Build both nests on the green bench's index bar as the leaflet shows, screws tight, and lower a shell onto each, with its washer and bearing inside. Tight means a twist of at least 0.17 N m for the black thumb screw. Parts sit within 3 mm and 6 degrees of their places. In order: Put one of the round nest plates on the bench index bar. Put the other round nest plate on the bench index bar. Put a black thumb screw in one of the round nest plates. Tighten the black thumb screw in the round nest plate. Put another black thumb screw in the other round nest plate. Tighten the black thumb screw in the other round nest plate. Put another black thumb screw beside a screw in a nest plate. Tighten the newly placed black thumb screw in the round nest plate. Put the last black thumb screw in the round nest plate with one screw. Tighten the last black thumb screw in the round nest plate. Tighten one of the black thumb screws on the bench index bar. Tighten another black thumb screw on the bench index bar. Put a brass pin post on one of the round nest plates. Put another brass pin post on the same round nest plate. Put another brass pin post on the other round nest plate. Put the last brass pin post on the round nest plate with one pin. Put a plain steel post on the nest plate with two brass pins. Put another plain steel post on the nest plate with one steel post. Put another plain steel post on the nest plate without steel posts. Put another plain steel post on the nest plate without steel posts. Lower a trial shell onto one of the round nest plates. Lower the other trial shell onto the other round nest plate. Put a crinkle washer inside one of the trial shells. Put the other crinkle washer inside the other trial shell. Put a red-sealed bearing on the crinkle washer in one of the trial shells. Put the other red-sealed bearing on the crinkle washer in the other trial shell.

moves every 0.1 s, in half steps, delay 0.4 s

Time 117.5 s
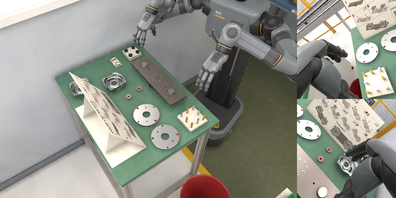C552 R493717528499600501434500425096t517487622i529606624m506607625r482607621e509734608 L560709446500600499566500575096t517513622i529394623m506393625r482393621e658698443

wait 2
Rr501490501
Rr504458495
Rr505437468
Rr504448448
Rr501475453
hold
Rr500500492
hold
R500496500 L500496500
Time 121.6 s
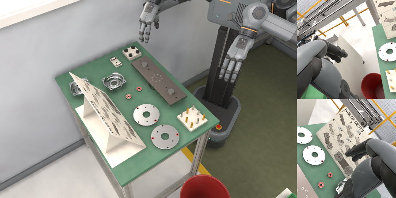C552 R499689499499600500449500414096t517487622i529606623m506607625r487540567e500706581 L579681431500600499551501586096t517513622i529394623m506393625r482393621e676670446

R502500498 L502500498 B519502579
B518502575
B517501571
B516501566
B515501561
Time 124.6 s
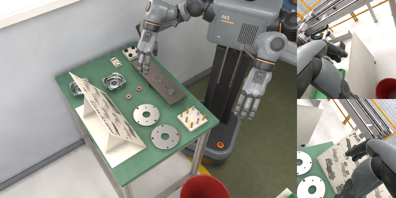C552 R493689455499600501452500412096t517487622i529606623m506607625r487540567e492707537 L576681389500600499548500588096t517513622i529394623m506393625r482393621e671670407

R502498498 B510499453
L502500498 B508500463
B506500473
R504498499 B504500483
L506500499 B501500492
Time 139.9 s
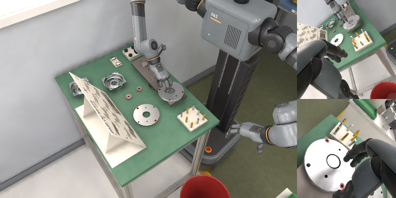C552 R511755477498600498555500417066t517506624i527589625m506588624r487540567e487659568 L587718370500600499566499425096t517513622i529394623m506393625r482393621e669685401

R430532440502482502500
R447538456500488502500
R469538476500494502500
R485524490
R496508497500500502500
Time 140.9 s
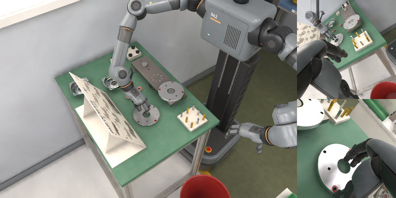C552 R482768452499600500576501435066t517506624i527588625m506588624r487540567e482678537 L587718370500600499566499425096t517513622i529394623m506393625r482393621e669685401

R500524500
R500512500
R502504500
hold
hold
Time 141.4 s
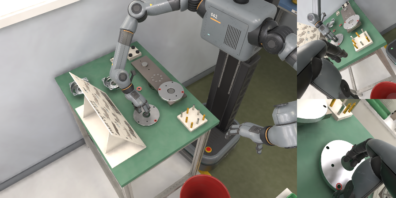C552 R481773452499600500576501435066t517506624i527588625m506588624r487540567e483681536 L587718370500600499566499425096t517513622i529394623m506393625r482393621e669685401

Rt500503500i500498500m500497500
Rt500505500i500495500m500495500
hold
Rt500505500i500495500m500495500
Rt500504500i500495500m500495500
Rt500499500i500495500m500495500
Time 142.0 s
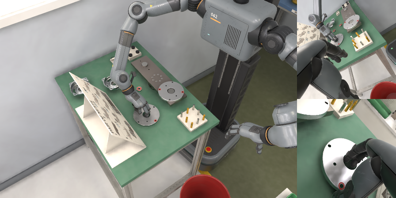C552 R482775452499600500576501435065t517506624i527588625m506588624r487540567e483682536 L587718370500600499566499425096t517513622i529394623m506393625r482393621e669685401

Ri500495500m500495500
Rt500501500i500499500m500500501
Rt501512499i500496499m500497499r500500499
Rt502524497i499492499m500492498r500500497
R498496500t502530494i499488498m500488496
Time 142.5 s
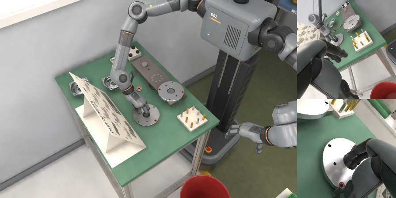C552 R482775452499600500576501435053t517511624i527580625m506580624r487540567e483682536 L587718370500600499566499425096t517513622i529394623m506393625r482393621e669685401

R500480500t502528495m500488497r500500497
R502458502500498500500t502529494i499485497m500485496r500500497
R502430516500494500500r500500497
R499412538500492500500r500500497
R496426570498488500500i499485498r500500497
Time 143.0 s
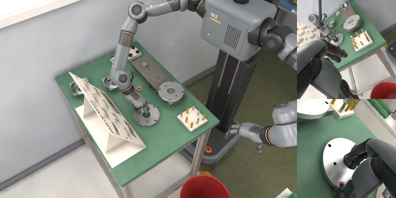C552 R481775452499600500576501435049t517513623i526578624m506579624r487540564e483682536 L587718370500600499566499425096t517513622i529394623m506393625r482393621e669685401

R497452596500484500500
R495474610500482498500r500501498
R495484612500480498500
R497488613500478498500
R497488613500476498500r500501499
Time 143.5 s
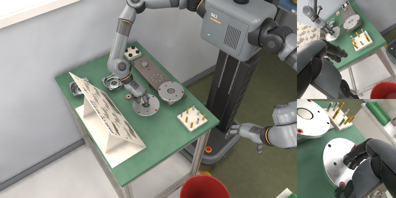C552 R481759460497600500580502439048t516514623i526578624m506579624r487540560e482671546 L587718369500600500566500425096t517513622i529394623m506393625r482393621e669685401

R496488615500476498500e526472562
R496488615502476498500e527470554
R496488615502478498500t504528494r500501499
R496490615500480498500
R495498612500482498500
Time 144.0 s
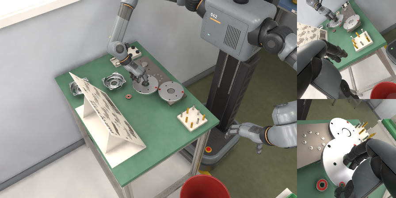C552 R480754490497600499590503456048t516514623i526578625m506578624r487541558e486663567 L587718370500600500566499425096t517513622i529394623m506393625r482393621e669685401

R495510608500484498500
R497528578502488498500
R500538546502492500500
R500526516
R499508504500498498500
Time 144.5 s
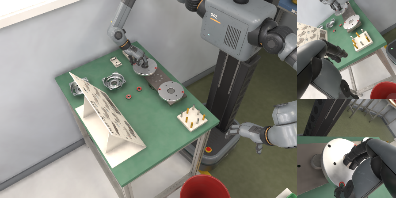C552 R478753520497600499597503474048t517514623i526578625m506578624r486543557e495656582 L587718370500600499566499425096t517513622i529394623m506393625r482393621e669685401

hold
hold
hold
hold
R500498500501500494500
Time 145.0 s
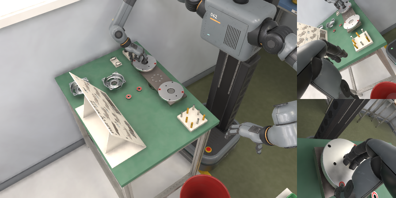C552 R478759532497600500598503481048t517514623i526578625m506578624r486543556e497657584 L586718370500600499566499425096t517513622i529394623m506393625r482393621e669685401

R498500498501500492500
R498504498501500492500
R500506500501500494500
R502508502
R500508502
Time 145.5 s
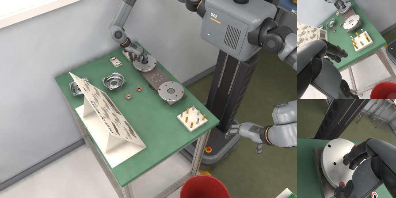C552 R478759532498600500598502481048t517514623i526578625m506578624r486543556e496657584 L587718370500600499566499425096t517513622i529394623m506393625r482393621e669685401

hold
hold
R500502500
hold
R500504500t502522496i499489498m500489497
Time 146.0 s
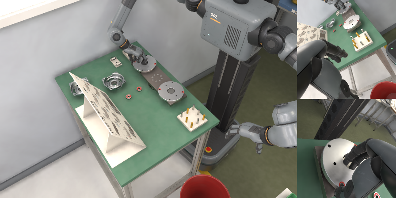C552 R478761532502600500598498481048t517514623i526578625m506578624r486543556e495659582 L587718370500600499566499425096t517513622i529394623m506393625r482393621e669685401

Rt500507499i500496499m500496499
Rt500499500i500501500m500501500
Rt500499500i500502500m500502500
Rt500499500i500503500m500503500
Rt500498500i500504500m500504500
Rt500495500i501507500m500507500r500499502
Ri501508500m500507501r500499505
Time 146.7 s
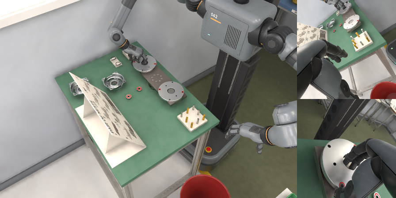C552 R478761532502600500598498481050t516512623i526578624m506578624r486543556e494660582 L587718370500600499566499425096t517513622i529394623m506393625r482393621e669685401

Rt500498500i501507500m500507501r500498506
Rm500506501r500498506
Ri500499500r500499505
Rr500500504
hold
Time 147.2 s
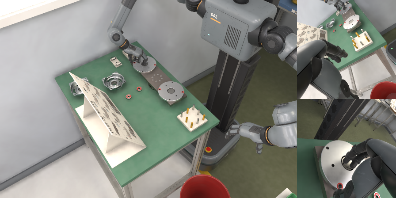C552 R477761532502600500598498481060t516508623i527585624m506584624r487542560e494660582 L587718370500600499566499425096t517513622i529394623m506393625r482393621e669685401

Rm500503501
hold
R502500500
R502484500m500503501
R500470500m500502501
R500474502m500497500
Rm500496499
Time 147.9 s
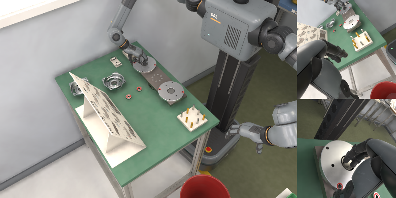C552 R477761532502600500598498481062t516508623i527586624m506587624r487541566e494660582 L587718370500600499566499425096t517513622i529394623m506393625r482393621e669685401

R500498500
hold
Rm500499500
hold
Rt500499500i500501500m500499500
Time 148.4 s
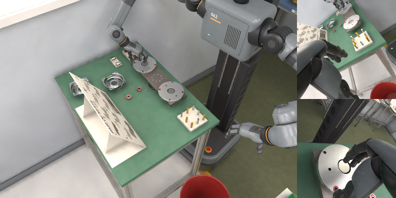C552 R478757532502600500598498481062t516508623i527586624m506587625r487541566e496657584 L587718370500600499566499425096t517513622i529394623m506393625r482393621e669685401

Rt500495501i500506501m500489498
Rt500488500i501512501m500468480
Rt501484499i502517499m500462462
Rt501484498i501510499m500473457
Ri501508498m500489471
Rt500495499i500503499
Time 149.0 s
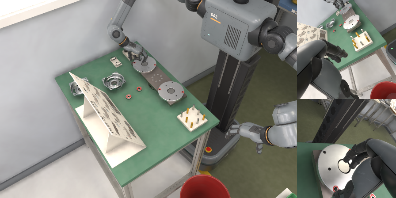C552 R478757532502600500598498481063t516505624i527590625m506579623r487541566e496657584 L587718370500600499566499425096t517513622i529394623m506393625r482393621e669685401

Rm500499495
hold
R497498506500494500500t500505502i499490502
R494494515500484502500t500511502i499484500
R489496525500472502500i499484498
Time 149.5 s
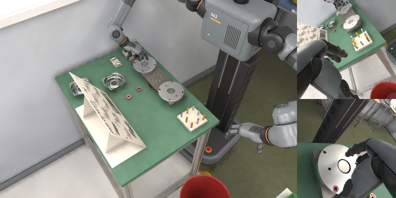C552 R478757532502600500598498481071t517487622i529605624m506544577r487541566e496657584 L587718370500600499566499425096t517513622i529394623m506393625r482393621e669685401

R485504534500458500500t500510501i499488492
R485510538500450500500t500509496i500489485
R485512536500446500500t500510492i499489487
R485512534502444502500t500511487i499490492
R485512534500442502500t500511487i500496498e492498487
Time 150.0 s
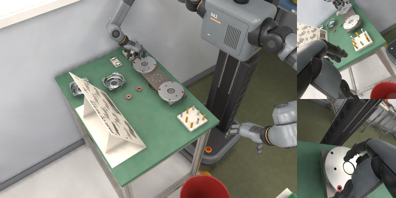C552 R476756536501600500600499497052t517497624i527588623m506544575r487541566e496657583 L587718370500600499566499425096t517513622i529394623m506393625r482393621e669685401

R485512532500442500500t500511491i500495500
R488514531500444500500t500506497i500499500
R487516533500442502500t500501501i500495499m500500499r500500499
R485516534500444502500t500501499i500499500m500500501r500499500
R485518534500446500500t500502498i500497499m500499500
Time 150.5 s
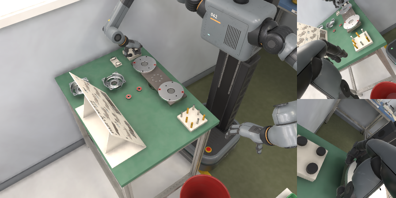C552 R472760546500600500588500547028t517514610i526573609m506544575r487541566e494658581 L587718370500600499566499425096t517513622i529394623m506393625r482393621e669685401

R485520534500450500500t500510497i499493498m500500498r500500498
R488520529500458500500t500502499i500500501m500500499r500501500
R491520521500470502500t500501500i500503501m500500501r500500501
R496516514500482502500
R499508506m500500501r500500501
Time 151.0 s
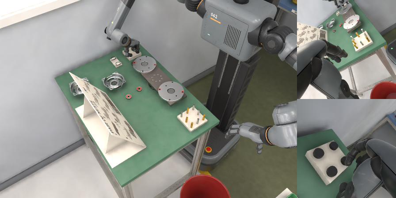C552 R468764555500600500553500585020t518520608i526569608m506543575r487540566e494658581 L587718370500600499566499425096t517513622i529394623m506393625r482393621e669685401

hold
hold
R500514500
R500526500
R500526500
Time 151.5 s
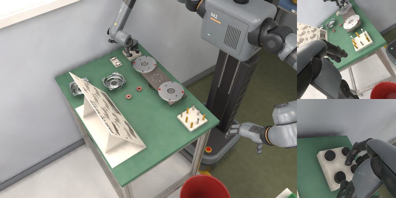C552 R466768559500600499535501594018t517522607i526571609m506543575r487540567e495658582 L587718370500600499566499425096t517513622i529394623m506393625r482393621e669685401

R500520500
R500510500
hold
hold
R500502500t500505500i500495500
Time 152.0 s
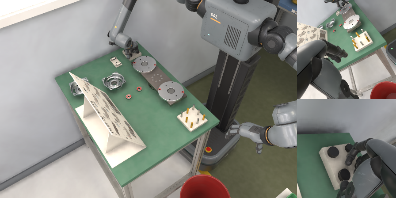C552 R466773559500600499535501594018t517522607i526571609m506544575r487540567e493660580 L587718370500600499566499425096t517513622i529394623m506393625r482393621e669685401

R500504500502498498500
Ri500495500
R500500500500500500500i500495500
Ri500495500
Rt500497500i500499500
Rt500500499i500499499m500500499r500500499
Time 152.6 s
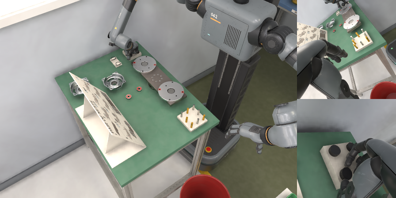C552 R466774558500600500534500594014t517525607i526567609m506544575r487540567e493661579 L587718370500600499566499425096t517513622i529394623m506393625r482393621e669685401

Rt501504498i500496497m500500497r500500497
Rt501507498i500494497
Rm500500497r500500497
R500492500t500506499i499493498m500500497r500500497
R500480500m500500497r500500497
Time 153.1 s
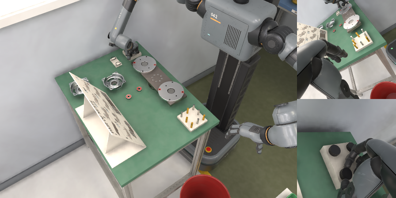C552 R466774558500600500534500594012t517525607i525564609m506544575r487540567e493661579 L587718370500600499566499425096t517513622i529394623m506393625r482393621e669685401

R500462500t501506498i500492497m500500497r500500497
R503446496500496500500t501507498m500500497r500500497
R515432478500478500500
R533430454500456500500i499492496m500500497r500501497
R548450432500440500500
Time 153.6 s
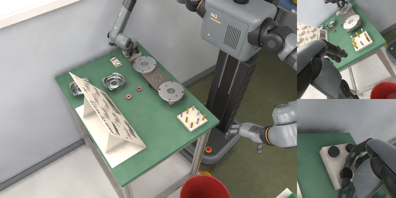C552 R466772558500600500534500594009t517528607i525563609m506544570r487540562e493660580 L587718370500600499566499425096t517513622i529394623m506393625r482393621e669685401

R556474417502430498500
R559492409502420498500m500501498r500501499e475500464
R559500409500414500500
R558500413498412500500
R558500417500412498500
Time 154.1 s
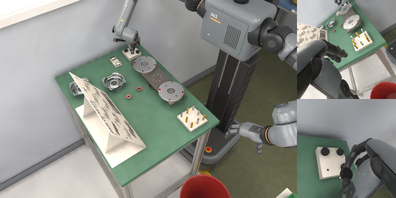C552 R472756550500600499506501600009t516528607i525563609m506544566r487541558e498653585 L587718370500600499566499425096t517513622i529394623m506393625r482393621e669685401

R558498419500410500500
R555498421498412500500
R553500422498412500500
R551500424500414500500e482500457
R543500437498428500500e486478444
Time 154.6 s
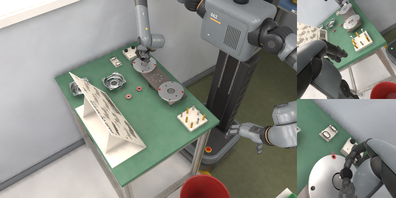C552 R488755525501600501432500574009t516528607i525563609m506545564r487542557e491655575 L587718370500600499566499425096t517513622i529394623m506393625r482393621e669685401

R533500452498448498500e489446416
R526498461500458500500e495424392
R526498461500456500500e509418376
R536498444500442500500e530414353
R547498426500424500500e547424351
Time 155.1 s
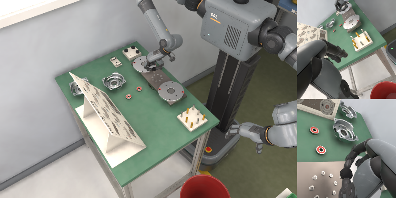C552 R502755505500600501400500504009t516528607i525563609m506545564r487542557e486655562 L587718370500600499566499425096t517513622i529394623m506393625r482393621e669685401

R556498417500418500500e545450389
R561498411500418500500t503507498r500501500
R561500409500424500500
R561504411500432498500
R550512428498450498500
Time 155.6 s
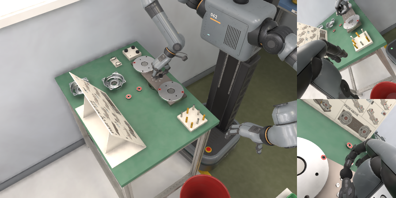C552 R512755491500600500412500452009t516528607i525563609m506545564r487542557e491634527 L587718370500600499566499425096t517513622i529394623m506393625r482393621e669685401

R535520448498468498500
R518516472498486498500
R505506491
R500500500498500500500
hold
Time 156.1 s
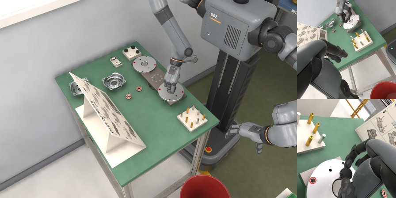C552 R527756469499600501459500409009t517528607i525563609m506545564r486543557e500630509 L587718370500600499566499425096t517513622i529394623m506393625r482393621e669685401

R502500500
R502504500
R502510500
R500512502
R500512502
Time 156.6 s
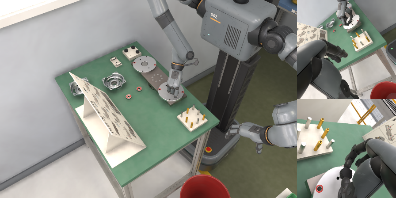C552 R529758465500600500465500406009t517528607i525563609m506545564r486543557e500632506 L587718370500600499566499425096t517513622i529394623m506393625r482393621e669685401

R500510502
R500504500
hold
hold
R500506500
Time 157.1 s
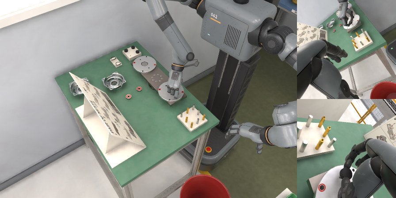C552 R530761465500600500465500406009t517528607i525563609m506545564r486543557e499635505 L587718370500600499566499425096t517513622i529394623m506393625r482393621e669685401

R500512500
R500514500
R500512500
hold
hold
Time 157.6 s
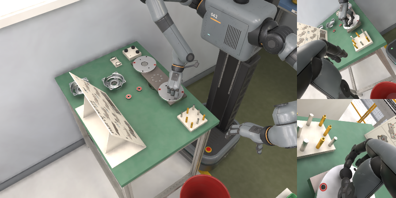C552 R530762465500600500465500406009t517528607i525563609m506545564r486543557e498636505 L587718370500600499566499425096t517513622i529394623m506393625r482393621e669685401

R500504502500532500500e502516486
R500502502500566500500
R502502502500592500500
R502504502500606500500
R501502504500612498500
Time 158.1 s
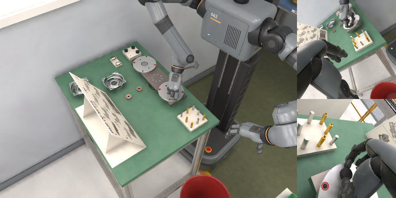C552 R530764465500600500463500407009t517528608i525563609m506545564r486543557e498639504 L587718370500600499566499425096t517513622i529394623m506393625r482393621e669685401

R502502502502612498500e503564476
R504502503502612500500
R504502503500612500500
R504502501500612498500
R504502501500614498500
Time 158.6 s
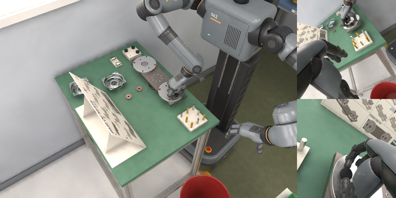C552 R530764466500600500404500473009t517528608i525563609m506545564r486543557e497653498 L587718370500600499566499425096t517513622i529394623m506393625r482393621e669685401

R504502499500614500500
R504502499502612500500
R504502499500612498500
R502502498500612498500
R503502496500612500500
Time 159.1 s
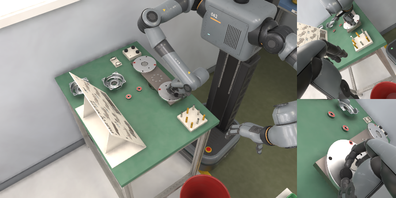C552 R531764466501600500428501570009t517528608i525563609m506545564r486543557e497668497 L587718370500600499566499425096t517513622i529394623m506393625r482393621e669684401

R503502496500614500500
R501502496498612500500
R501502496498614500500
R498502498500614498500
R498502498500614498500
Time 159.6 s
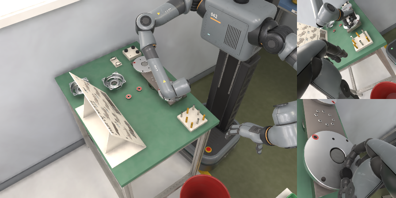C552 R531764465500600500524500597009t518528608i525563609m506545564r486543557e492680506 L587718370500600499566499425096t517513622i529394623m506393625r482393621e669685401

R498502498500612500500
R498502498498614500500
R496502499498614500500e493484598
R496502499500610500500
R496502499500600498500
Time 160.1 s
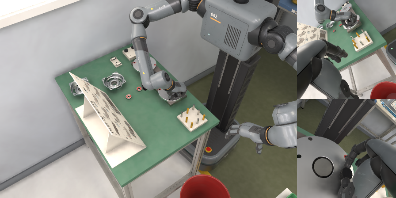C552 R531764464500600499596500527009t518528608i525562609m506545564r486543557e485685528 L587718370500600499566499425096t517513622i529394623m506393625r482393621e669685401

R498502502498582498500
R500502500498548500500
R500502500
hold
hold
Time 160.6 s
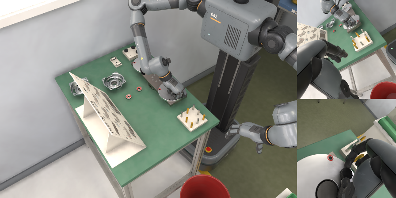C552 R530764464500600499577500436009t517528608i525563609m506545564r486543557e483680550 L587718370500600499566499425096t517513622i529394623m506393625r482393621e669685401

R500500500t501505498i500494498
Rt500502499i500498499
Rt500499500i500501500
R500500500500496500500t500498500
R502498498500468500500t500497501i500502500
R502496498500436500500t500497501i500502500
R504498499500412500500t500495500i500506500m500500502r500499501
R504498499500396500500m500499505r500499505
